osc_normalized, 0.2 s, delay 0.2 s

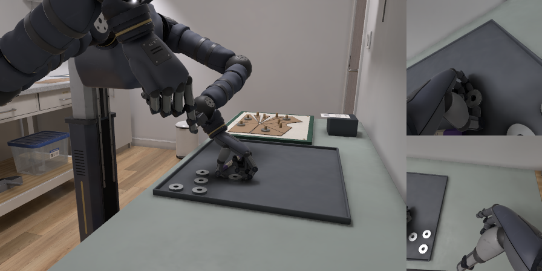R 426 -456 255, -26 48 -84, 88 -23 -41, 72, tips 15 -12 123, 15 106 124, 6 44 75, -10 40 66, -21 39 60. L 461 -129 2, 2 -17 -98, -99 -14 0, 21, tips 16 -22 106, 17 -71 107, 7 -44 74, -10 -41 66, -22 -39 60. Base. Camera 687 -977 363, -34 90 -26, 94 35 0

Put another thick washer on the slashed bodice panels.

[0.000, 0.000, 0.000, 0.000, 0.000, 0.000, -0.50, 0.000, 0.000, 0.000, 0.000, 0.000, 0.000, 0.000, 0.000, 0.000, 0.000, 0.000, 0.000, 0.000, 0.000, 0.000, 0.002, -0.001, 0.037, 0.000, 0.000, 0.000, 0.63, 0.000, -0.010, 0.000, 0.001, 0.012, -0.005, 0.000, 0.000, -0.016, 0.000, 0.003, -0.017, 0.000, -0.006, -0.013, 0.000, 0.000, 0.000]
